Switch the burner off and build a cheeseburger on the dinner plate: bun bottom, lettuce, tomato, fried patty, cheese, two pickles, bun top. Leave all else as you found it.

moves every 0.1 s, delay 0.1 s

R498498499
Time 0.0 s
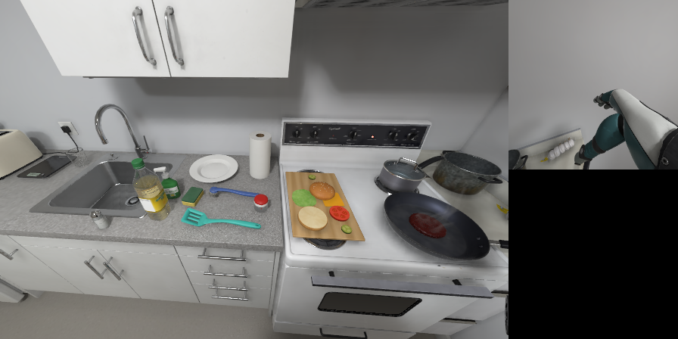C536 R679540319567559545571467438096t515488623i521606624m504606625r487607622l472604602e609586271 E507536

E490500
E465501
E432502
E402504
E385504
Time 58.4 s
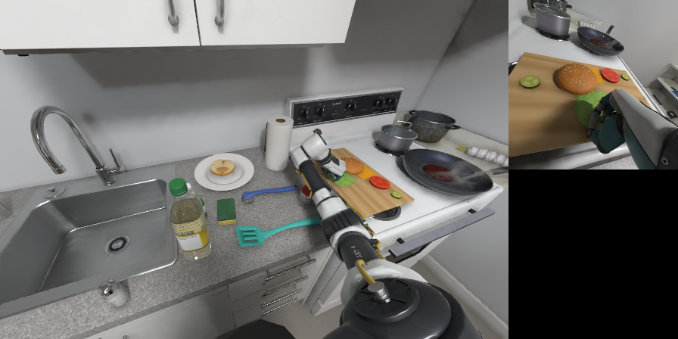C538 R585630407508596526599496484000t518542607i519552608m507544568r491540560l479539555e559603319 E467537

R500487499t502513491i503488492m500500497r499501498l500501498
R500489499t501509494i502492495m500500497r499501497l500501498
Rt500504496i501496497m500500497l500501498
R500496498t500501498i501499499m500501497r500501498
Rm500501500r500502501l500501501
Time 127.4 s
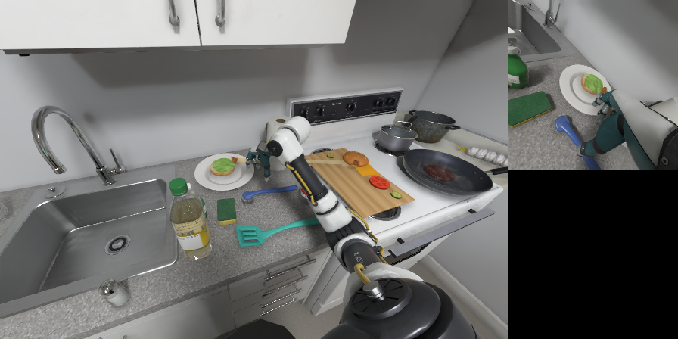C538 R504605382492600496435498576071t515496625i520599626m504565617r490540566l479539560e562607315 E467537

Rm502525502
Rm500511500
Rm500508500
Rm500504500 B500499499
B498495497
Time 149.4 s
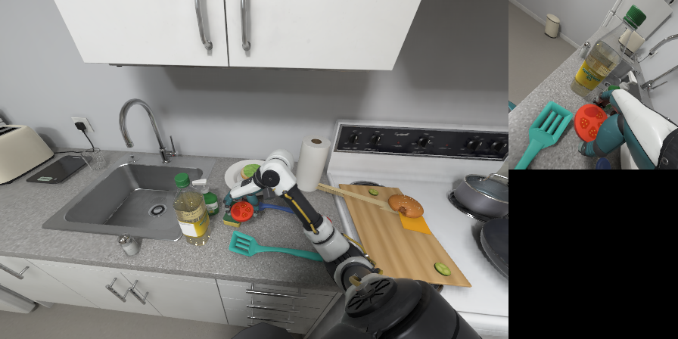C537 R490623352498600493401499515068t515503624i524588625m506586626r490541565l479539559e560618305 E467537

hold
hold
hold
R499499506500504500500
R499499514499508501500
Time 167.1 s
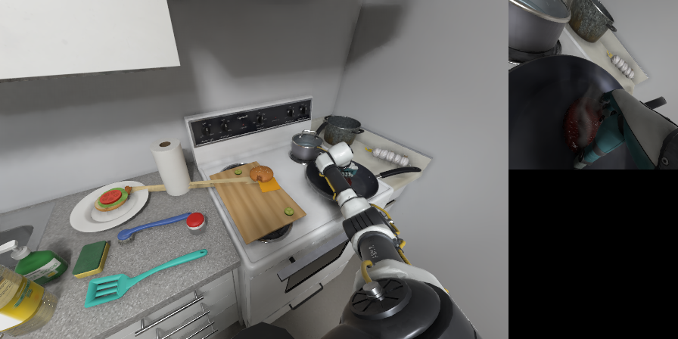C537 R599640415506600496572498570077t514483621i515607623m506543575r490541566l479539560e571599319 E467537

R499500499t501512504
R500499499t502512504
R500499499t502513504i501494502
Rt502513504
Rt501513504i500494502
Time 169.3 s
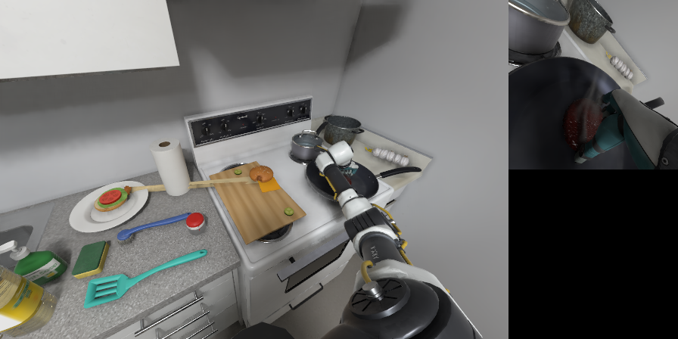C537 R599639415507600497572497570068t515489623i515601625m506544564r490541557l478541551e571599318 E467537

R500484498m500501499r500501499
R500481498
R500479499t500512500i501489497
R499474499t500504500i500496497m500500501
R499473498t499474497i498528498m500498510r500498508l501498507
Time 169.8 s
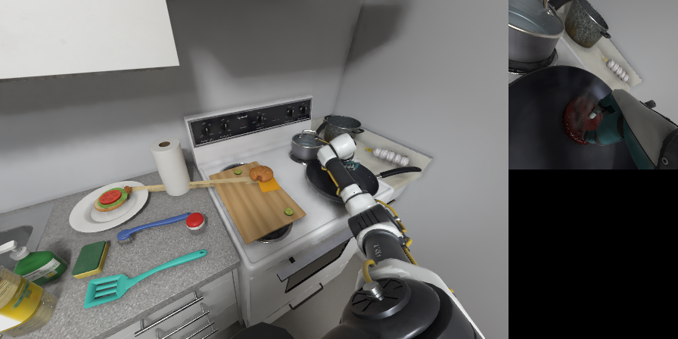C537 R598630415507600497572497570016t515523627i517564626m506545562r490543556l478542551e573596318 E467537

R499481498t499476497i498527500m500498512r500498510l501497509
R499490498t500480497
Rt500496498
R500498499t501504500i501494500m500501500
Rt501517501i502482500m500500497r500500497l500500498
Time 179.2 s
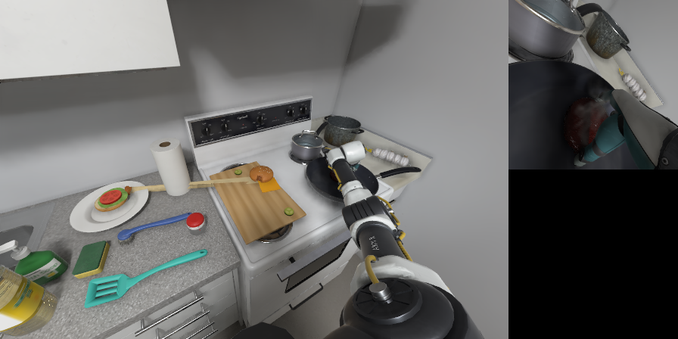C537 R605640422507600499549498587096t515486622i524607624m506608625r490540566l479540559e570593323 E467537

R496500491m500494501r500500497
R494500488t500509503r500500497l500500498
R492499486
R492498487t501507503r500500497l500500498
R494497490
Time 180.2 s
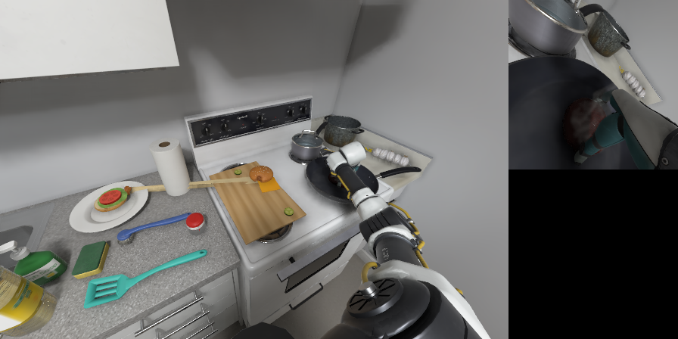C537 R602639417507600497549499587096t515489623i524606624m506606625r490540559l478540553e579595315 E467537

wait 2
R499502498t500503501i500498500m500498500
R499506498t501500500i500501500m500500501r501500500
R499508498t500498499i500502499m500501500
R499508498i500501500
Rt500511504i500492503m501497501r500499507l501498506
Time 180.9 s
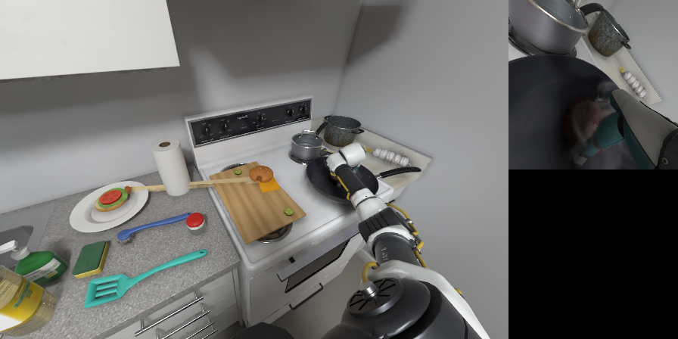C537 R602640417507600498549498587096t515486622i524608623m506607625r490541559l478541553e579596315 E467537

R499506498t500524506i499485504m501490501r499499505l501499504
Rt501536506i499479505m501483502r499500501l500500501
Rt501540505i498478505m500481502r500500497l500500498
Rl500500498
R499505498m500482501r500500497l501501498
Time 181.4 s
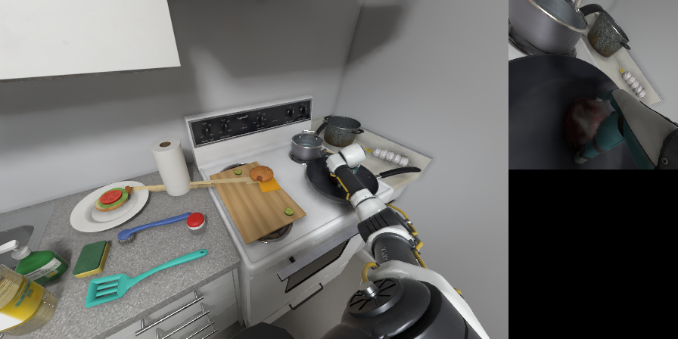C537 R602640417507600499549498587096t514489623i524606624m506606625r490541562l479540556e579596316 E467537

Rt503536504l501501498
R499504498
R498503497i499480504r500501497l500500498
hold
hold
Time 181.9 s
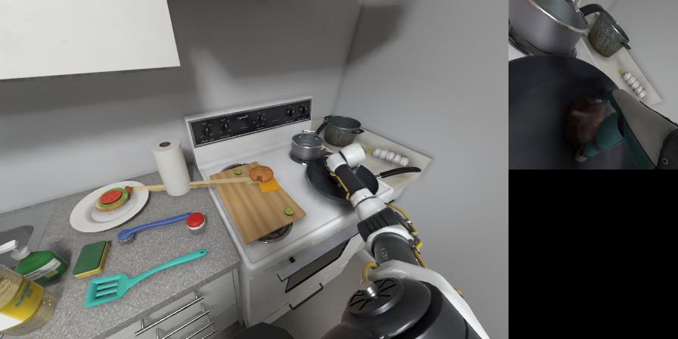C537 R602640417507600498549498587096t514491624i524605625m506605625r490541558l479540553e579596316 E467537

R498501497r500501499l500501499
R498500497
R499498498
R499497498r499501499
R499497498500500500500
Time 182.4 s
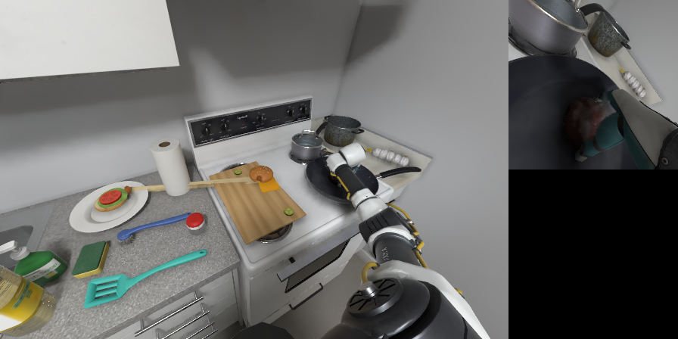C537 R602640417507600498549498587096t515491624i524605625m506604625r490542556l478541551e579595315 E467537

hold
hold
R499497498
R499496498
R499495498
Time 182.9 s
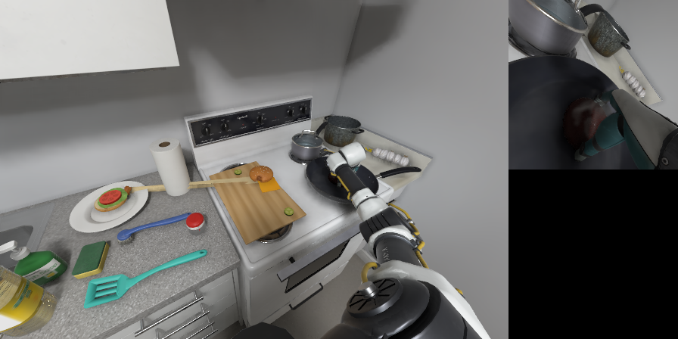C537 R602639417507600498549498587096t516492624i524604625m506603625r490543556l478542551e579595315 E467537

R499496498
hold
hold
Rt503525501i498485502m500490501
Rt500509498i500492499m500499500
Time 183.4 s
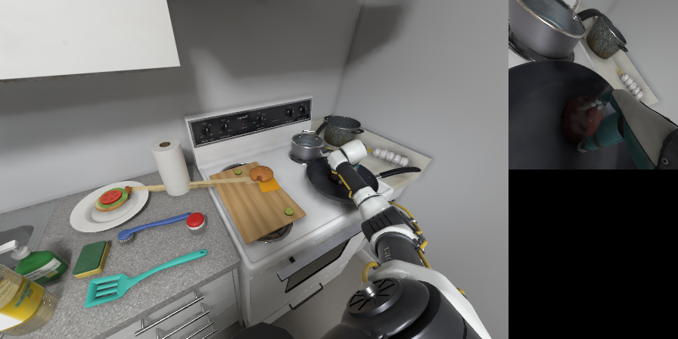C537 R602636417507600499549498587077t515503627i523595627m506596626r490543556l478542551e580594315 E467537

Rt500501498i500495499m500504500r500500501l500500501
R500501498t499496498i501498499m501505499r500499503l501499502
R499491498t500495498i501498499r500499504l501499503
R495479497t500498499i500496500m500500499r500499504l501499503
R488465497499500501500t500502500i500494500m500496500
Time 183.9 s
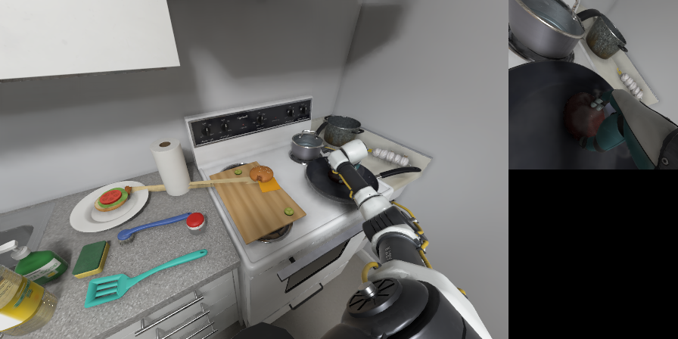C537 R602635417507600498549498587065t515511625i524590626m506593625r490542559l479541553e581594315 E467537

R476464494499499501500t500506500i500493500m500494500
R470475493499499501500t500502499i500496499m500494500r500499505l500499505
R479489495t500501499i500497499m500490500
R493497498499500501500i500496500m500495500
Rm500495500
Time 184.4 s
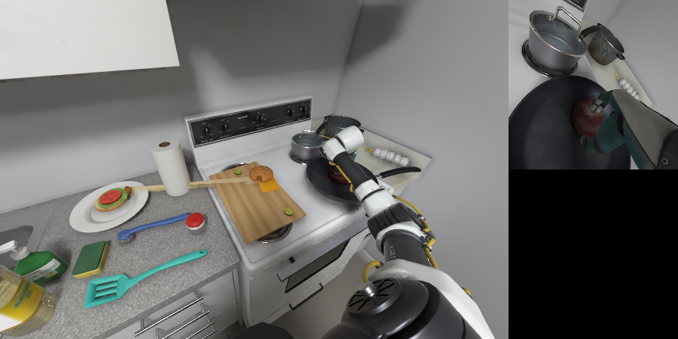C537 R592623415506600497548500587055t516514624i523583625m506585625r490540565l479539559e582591315 E467537

Rt500508499i500496500m500497499l500500499
Rt499500500i500499500m500499500l501500500
Rm500499500
R491499497500499500500i500501500
R481502497500497501500
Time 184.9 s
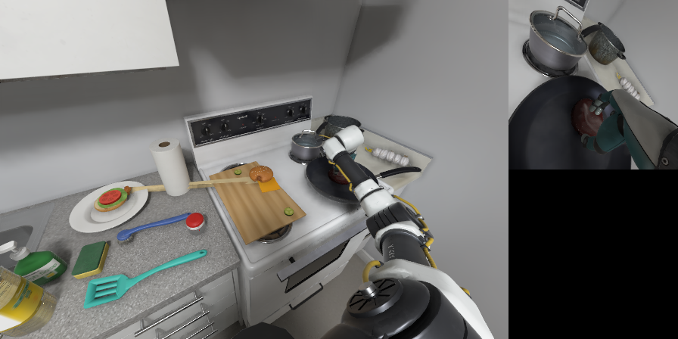C537 R592624415505600496549501587047t515517624i523578625m506580625r490540566l479539559e582591315 E467537

R469502495500496502500
R460499491500496502500
R454490485500496502500
R452481480
R451479475500497501500
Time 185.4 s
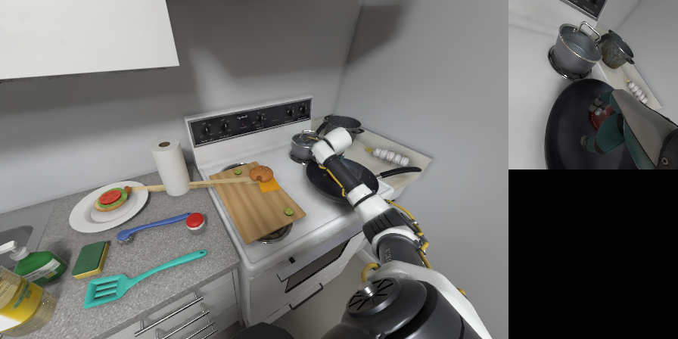C537 R576623412503600497543502590050t515514624i523579625m506580625r490540566l479539560e581595313 E467537

R449484473500497502500
R449491472501496503500
R448497471501495504500
R448501470502493505500
R449502470502493506500
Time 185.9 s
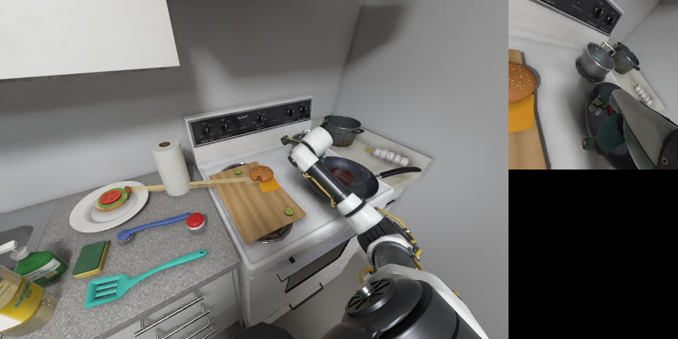C537 R551617399499600499537501593050t515514624i523579625m506580625r490540566l479539560e578602311 E467537

R451503470502493508500
R451502469503493509500
R451503467503492510500
R451503467503491512500
R453503468502490513500
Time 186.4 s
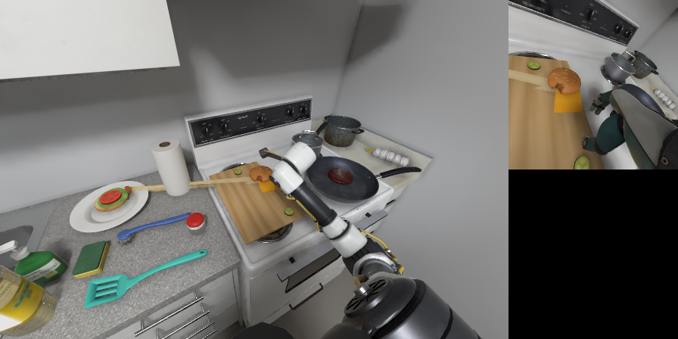C537 R526619383486599503525500597050t515514624i523579625m506580625r490540566l479539560e569614304 E467537

R454503469502489514500
R459501471502490513500
R466497472502492512500
R474492473501495510500
R482490476501497508500
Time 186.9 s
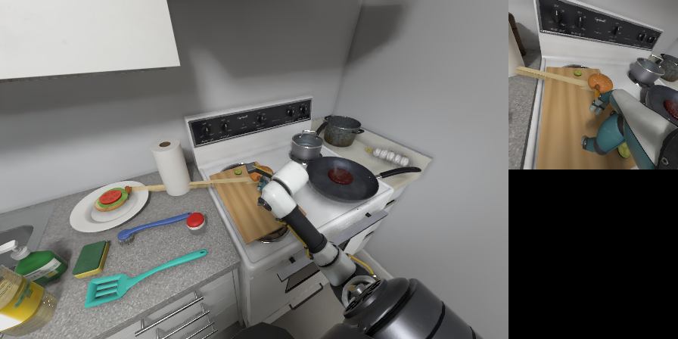C537 R504620368464593503509500600050t515514624i523579625m506580625r490540566l479539560e562625294 E467537

R489491484501498505500
R494495493
hold
hold
R499499499
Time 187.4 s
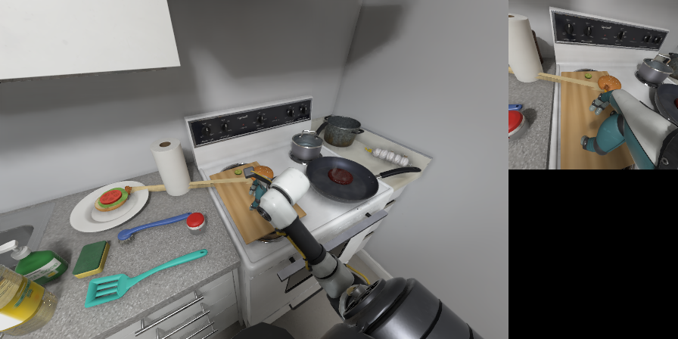C537 R499617362456590503506499600050t515514624i523579625m506580625r490540566l479539560e559627290 E467537

B499501502
B497508512
B493519529
R496497497500500500500 B488529545
B484536557
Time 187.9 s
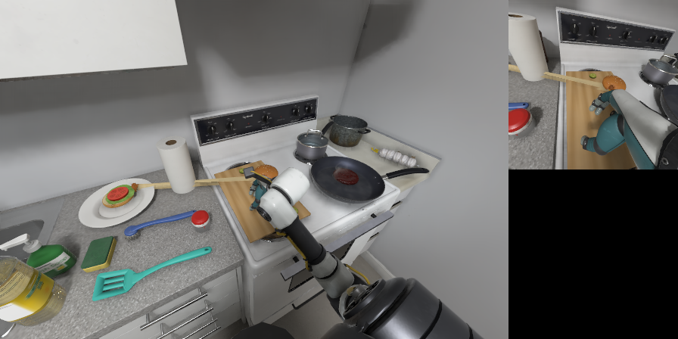C538 R498618361456590502506500600050t515514624i523579625m506580625r490540566l479539560e557628288 E467537

B482541564
B482540563
B484537559
B487530548
B491520533
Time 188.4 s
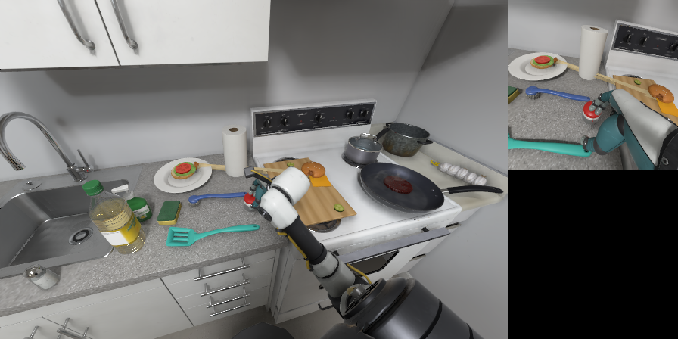C537 R499617362456590503506500600050t515514624i523579625m506580625r490540566l479539560e562627291 E467537

R501500501 B496509515
hold
hold
hold
hold
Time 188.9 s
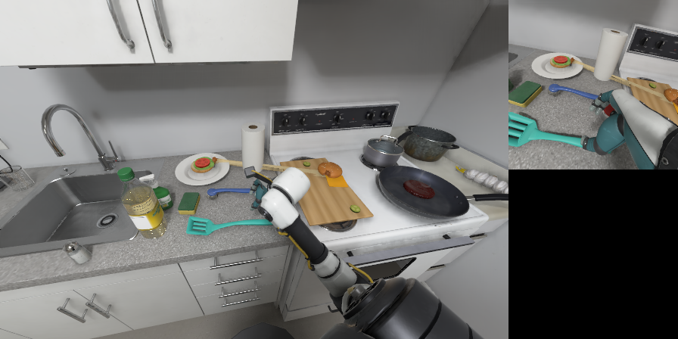C537 R499618362456590502506500600050t515514624i523579625m506580625r490540566l479539560e561627291 E467537

hold
hold
hold
hold
R494506496500499499500t500505500i500495500m500496500
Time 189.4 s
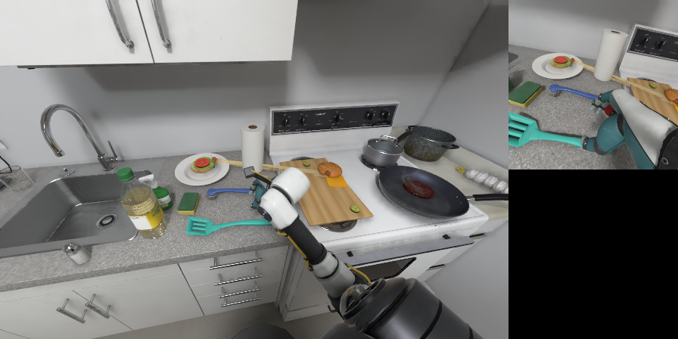C537 R499617362456590503506500600050t515514624i523579625m506580625r490540566l479539560e560627291 E467537

R488514492500498499500m500495500
R482521489500497498500t500505500i500495500m500495500
R481525489501495497500i500498500m500499500
R481528491501493497500t501512498i500494499m500495499r500500498l500500498
R484528495501493496500t501503500i500498500m500498500r501500500l500500499
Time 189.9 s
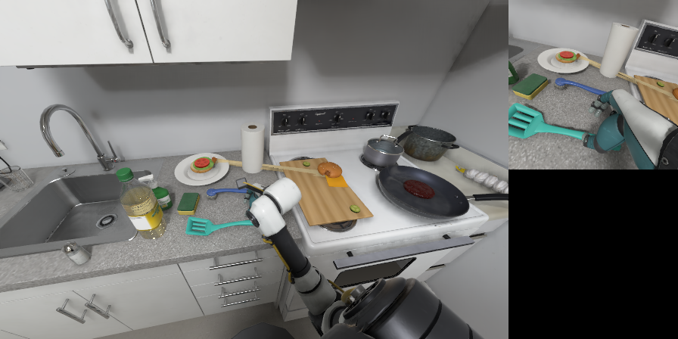C537 R493626358458591501501500600040t515519624i523574625m506574625r490540566l479539560e546634281 E467537

R487527498500493496500t501510498i500494499m500494499r500500498l500500498
R489525498500493496500t500495501i500503501m500502501r500500501l500500501
R493520499
R495517499501498499500m500503501
R496512499i500501500r500500501
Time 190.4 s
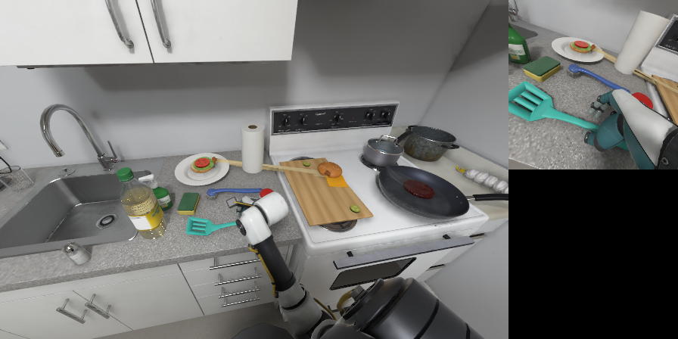C537 R488639357464593497490500599034t515523624i523572626m506573625r490540565l479539559e538637272 E467537

R497509498
R499504499
R499501499
hold
Rt500506500i500493500m500494500
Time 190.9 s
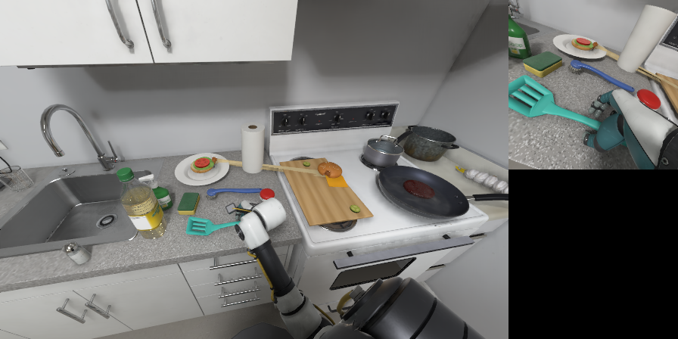C537 R487644357464593497489499599037t515521624i523573626m506573625r490540566l479539559e537637270 E467537

Rt500512500i500487500m500488500
Rt500512500i500487500m500488500
Rt500509500i500493500m500495500
Rt500503500i500496499m500495500
Rt500504499i500496499m500497499
